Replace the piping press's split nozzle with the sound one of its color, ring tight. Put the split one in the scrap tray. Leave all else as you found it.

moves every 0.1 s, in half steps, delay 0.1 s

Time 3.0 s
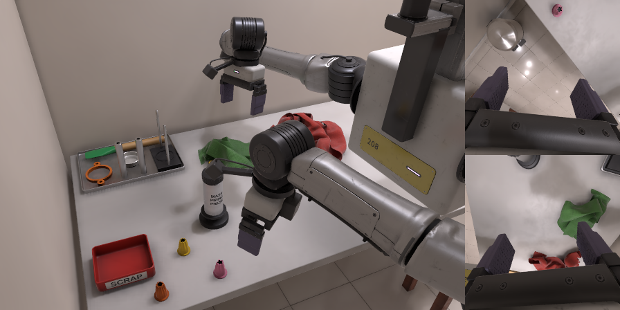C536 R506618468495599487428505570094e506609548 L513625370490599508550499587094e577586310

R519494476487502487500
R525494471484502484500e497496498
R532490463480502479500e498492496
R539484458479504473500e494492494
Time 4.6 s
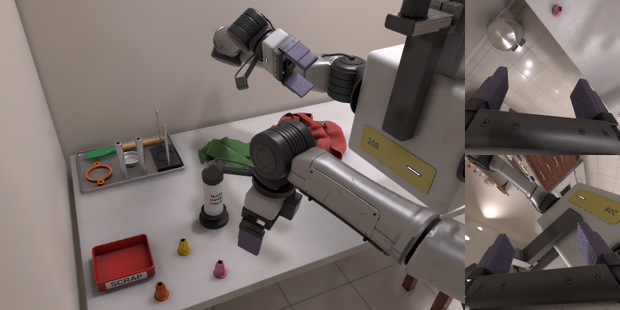C536 R541580434569527433519583553094e499603538 L513625370489599508550499586094e577586310

R483390459502520403500e489486479
R465400458508520402500e489486479
R449412457511522400500e490486478
R435426456514522399500e489488479
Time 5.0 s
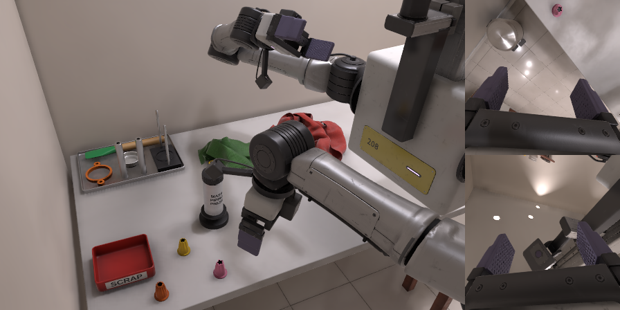C536 R538558426561484423573549548094e497600534 L513626370490599508550499587094e577586310

R426446456519522399500
R420466454520522400500
R419486456524522402500
R417508459527522404500e493482477
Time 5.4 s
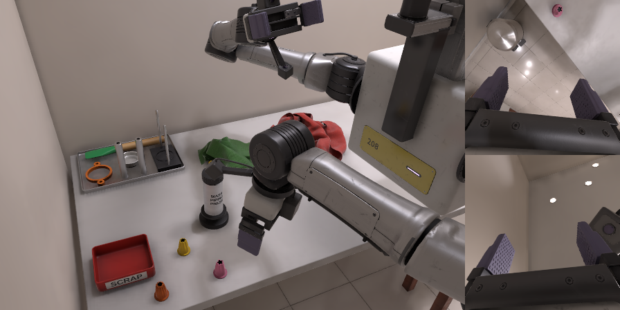C536 R524546416528463411591481536094e495597530 L513625370490599508550499586094e577586310

R421526464529524410500e493484477
R430544469529526413500e494484480
R440556476532528416500
R449566483533528422500
